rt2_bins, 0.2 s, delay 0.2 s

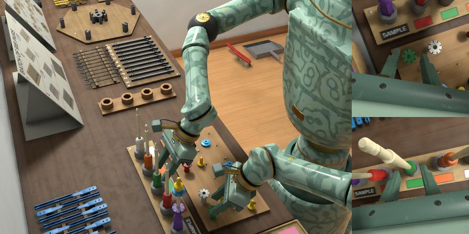R 613 31 849, 50 1 -87, 1 -100 0, 39. L 519 175 831, 43 -27 -86, -52 -85 0, 39. Base. Camera 864 734 1706, -29 -69 -66, -92 38 0

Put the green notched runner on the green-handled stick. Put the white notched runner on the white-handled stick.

0 119 133 128 128 128 151 165 128 128 128 128 129 128 164 128 128 128
